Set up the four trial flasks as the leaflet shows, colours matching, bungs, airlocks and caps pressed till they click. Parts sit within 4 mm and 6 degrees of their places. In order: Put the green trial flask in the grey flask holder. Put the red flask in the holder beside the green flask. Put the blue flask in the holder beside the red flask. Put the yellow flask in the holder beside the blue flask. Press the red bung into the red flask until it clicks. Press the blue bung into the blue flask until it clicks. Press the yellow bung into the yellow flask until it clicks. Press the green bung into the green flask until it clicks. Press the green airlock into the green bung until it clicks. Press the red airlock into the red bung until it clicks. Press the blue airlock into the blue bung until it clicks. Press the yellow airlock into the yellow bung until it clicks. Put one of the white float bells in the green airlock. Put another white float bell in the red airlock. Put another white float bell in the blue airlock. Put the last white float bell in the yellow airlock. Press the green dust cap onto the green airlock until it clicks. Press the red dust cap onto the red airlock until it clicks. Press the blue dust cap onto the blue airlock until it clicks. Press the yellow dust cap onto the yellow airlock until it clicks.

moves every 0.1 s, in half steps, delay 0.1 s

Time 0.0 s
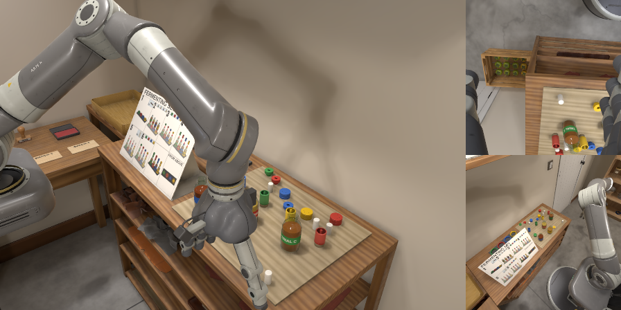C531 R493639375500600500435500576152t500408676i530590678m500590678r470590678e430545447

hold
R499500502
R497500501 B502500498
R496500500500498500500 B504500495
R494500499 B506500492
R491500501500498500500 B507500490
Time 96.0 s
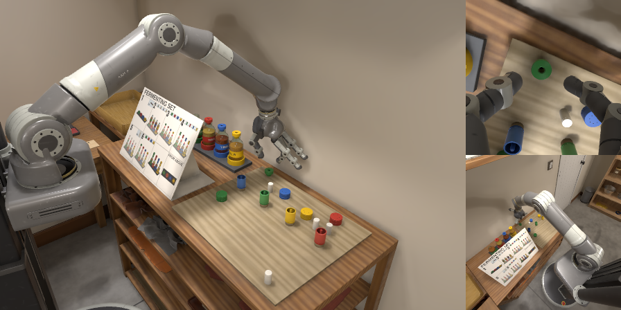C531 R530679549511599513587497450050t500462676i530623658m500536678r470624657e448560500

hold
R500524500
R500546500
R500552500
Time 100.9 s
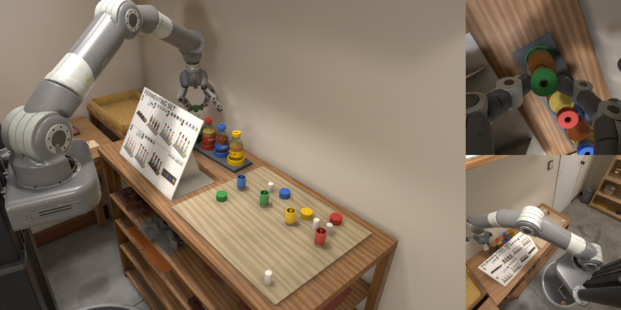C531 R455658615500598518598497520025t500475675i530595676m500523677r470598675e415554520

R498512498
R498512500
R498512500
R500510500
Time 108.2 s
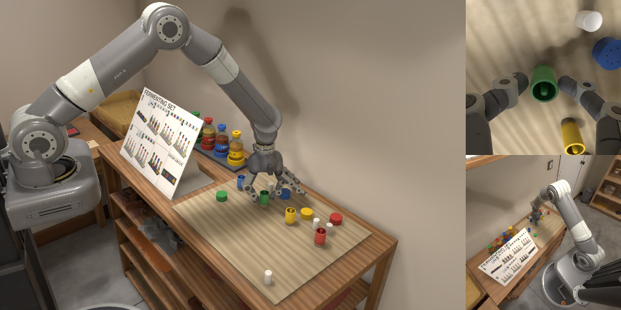C531 R522690503503600501597496522031t500472676i530625656m500526678r470623658e455550479

Rt500518492i500493506m500472488r500497502
Rt500529486i500493506m500456476r500494505
Rt500527487i500492506m500459478r500494505
Rt500528488i500492506m500457478r500495504
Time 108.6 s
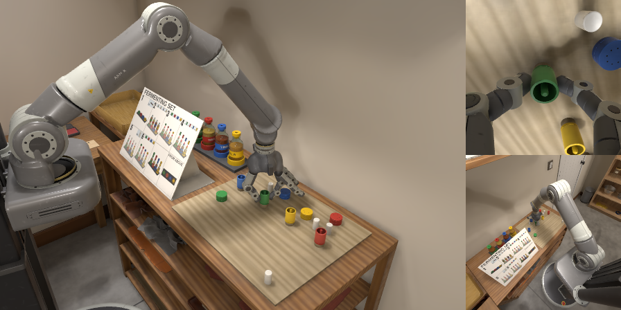C531 R522690503504600501597496522025t500476675i530620661m500524677r470616664e455550479

R500498500t500528488i500492506m500456477r500495503
R500478500t500528487i500492505m500455476r500496503
R497452504i500492505m500456476r500497502
R484436524i500492505r500495503
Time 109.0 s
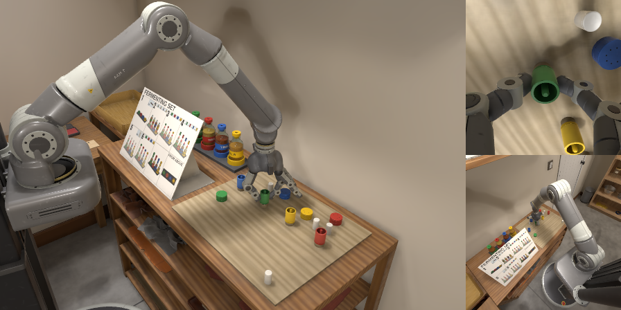C531 R522689503504600501597496522024t500476675i530610668m500524677r470610669e454549479

R471432546i500492505m500456477r500498501
R462434565i500492504r500498501
R459440571i500494503r500497502
R457444572i500495502r500496502
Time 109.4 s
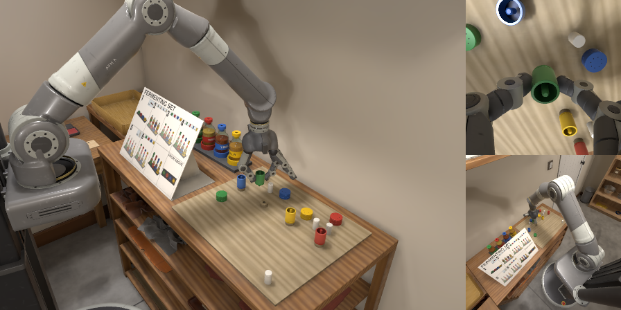C531 R516674512504600501597496522024t500476675i530601674m500524677r470607671e445540481

R457446572
R456448576500502500500
R454452578t500528488i500498501r500497501
R452458580r500496502
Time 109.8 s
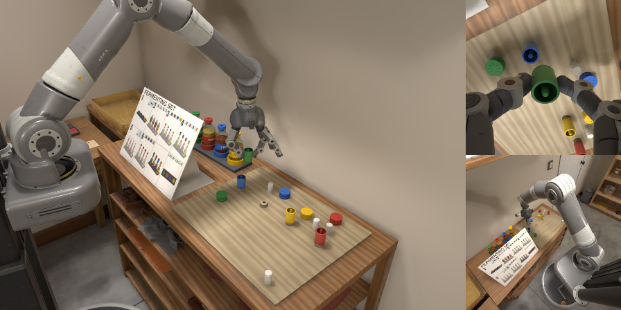C531 R507662529504600501598495521024t500476675i530596676m500524677r470602673e435535486

R451462582
R451470584r500496502
R451474584
R449480585
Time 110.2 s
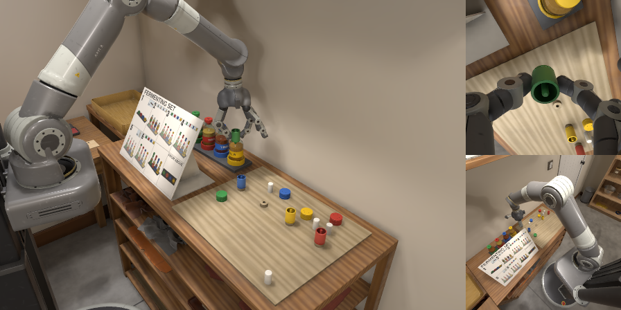C531 R496653547504600501598495521024t500476675i530594676m500524677r470598675e427533492

R448484587
R448488587t500527488r500498501
R449490585
R448494587
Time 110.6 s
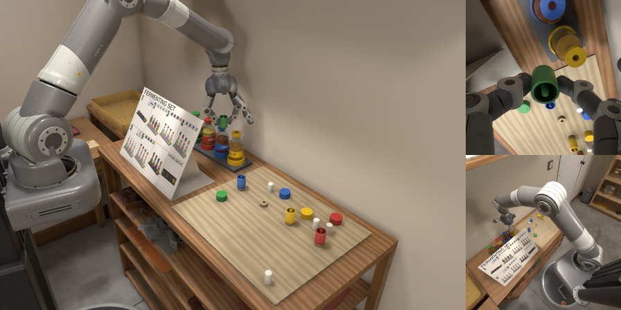C531 R484649566504600501598496521024t500476675i530594676m500524677r470596676e422536500

R448496587
R448500587
R448500587
R448500587
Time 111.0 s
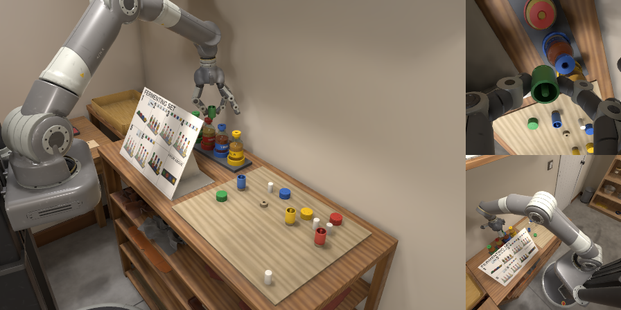C531 R473648586504600501598496521024t500476675i530594676m500524677r470595677e418542510

R448500587
R449502585
R452504580
R462512563
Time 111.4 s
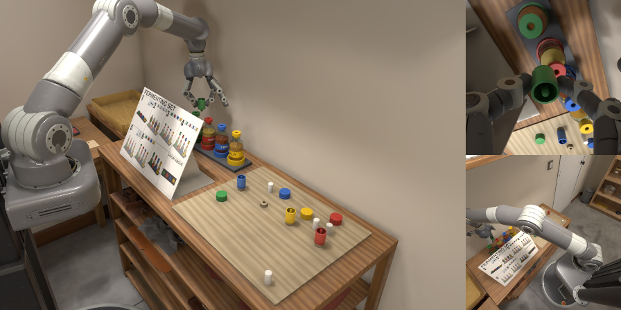C531 R461648606504600500598496521024t500476675i530594676m500524677r470595677e414554521

R475518543
R489514521
hold
hold
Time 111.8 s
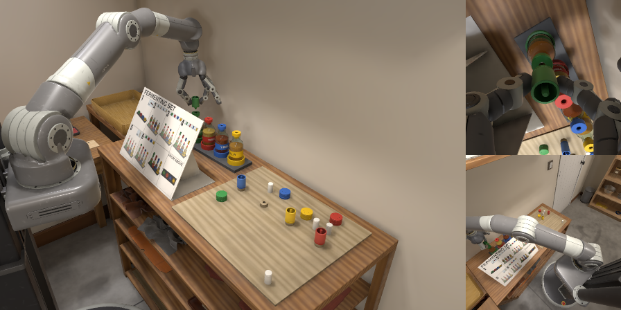C531 R455652616504600500598496521024t500476675i530594676m500524677r470595677e412563527

hold
hold
hold
R500502500
R500506500
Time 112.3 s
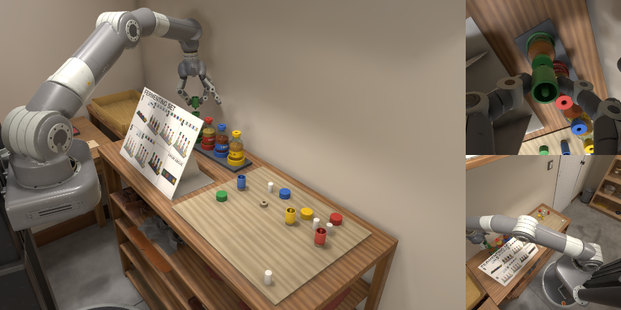C531 R455651616504600501598496521024t500476675i530594676m500524677r470595677e412563527

R500510500
R500510498
R500510498500502500500
R500510500
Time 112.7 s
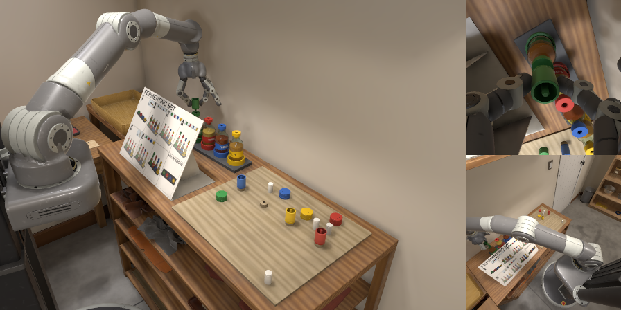C531 R455653616504600501598496521024t500476675i530594676m500524677r470595677e412564527

R500510500
R500510500
R500512498
R500512498
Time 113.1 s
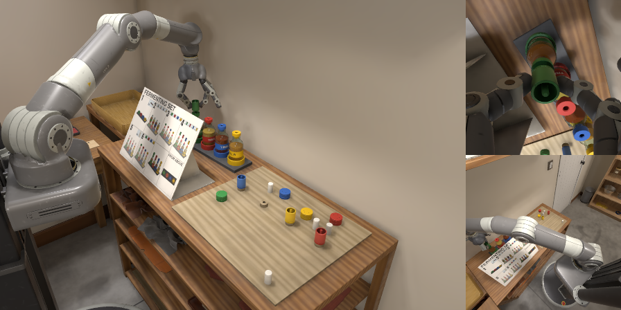C531 R455656616504600501598496521024t500476675i530594676m500524677r470595677e413564527

R500510500
R500510500
R500510500
R500512498
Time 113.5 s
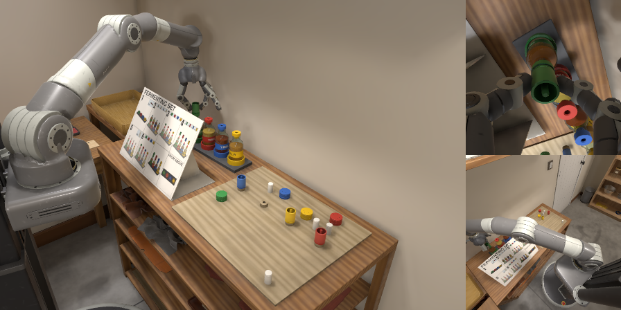C531 R455658616504600501598496520024t500476675i530594676m500524677r470595677e413565528

R500514498
R500518500
R500524500m500455476
R500528498
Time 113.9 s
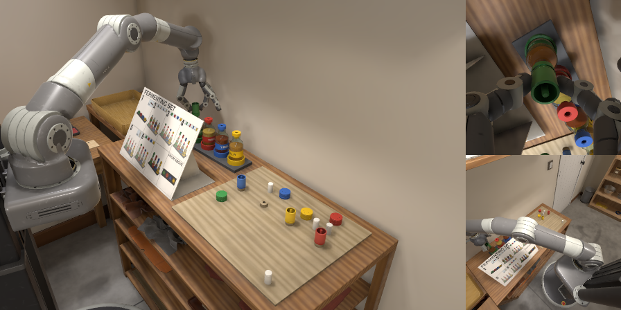C531 R455659616504600501598495521024t500476675i530594676m500524677r470595677e413565528

R502500500t500529486
hold
hold
hold
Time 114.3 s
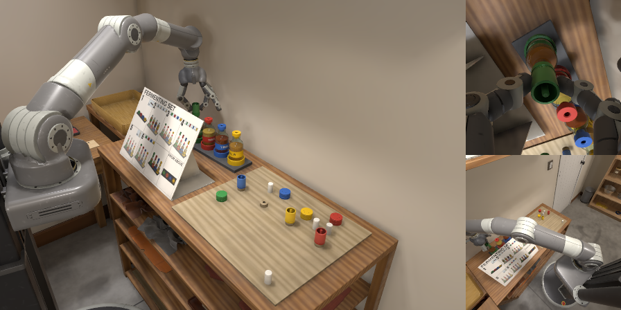C531 R455659616504600501598496520024t500476675i530594676m500524677r470595677e413566528

hold
hold
R500500498500498500500t500520492m500469487
R500498498t500505499m500492498
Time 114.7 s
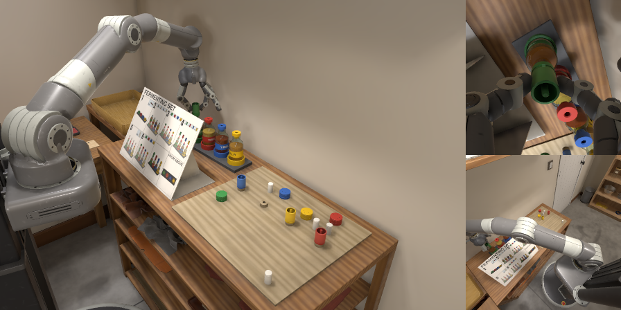C531 R455659616504600501598496520024t500476675i530594676m500524677r470595677e413566528

R500498498500498500500t500499500m500501500
Rt500498500m500502500
Rt500497500m500502500
Rt500495500i500504498m500504500r500504498
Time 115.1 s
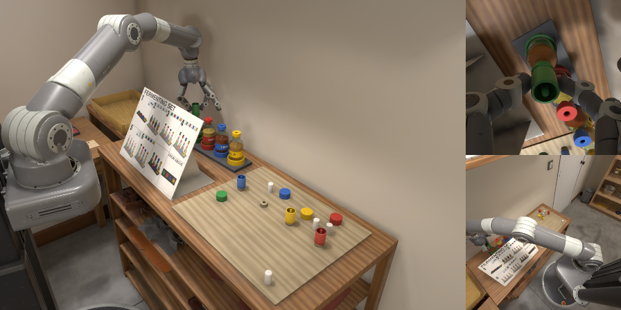C531 R455658616504600501597496522029t500474675i530594676m500526678r470595677e413565528

Rt500491500i500516492m500507500r500516491
R500498500t500495500i500517491m500502500r500517490
R500476500t500493500i500516490m500505500r500516490
R500450498t500496500i500514490r500515489
